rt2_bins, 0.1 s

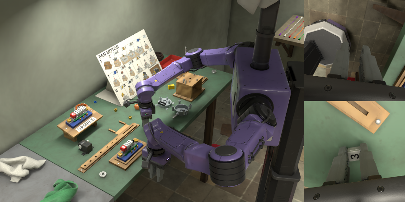R 512 -140 840, 0 0 -100, 31 -95 0, 22. L 398 281 941, 0 0 -100, 90 -44 0, 22. Base. Camera 256 1236 1916, 13 -82 -55, -99 -15 -1

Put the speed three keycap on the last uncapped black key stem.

0 128 129 137 128 128 124 255 128 128 128 128 128 128 197 128 128 128
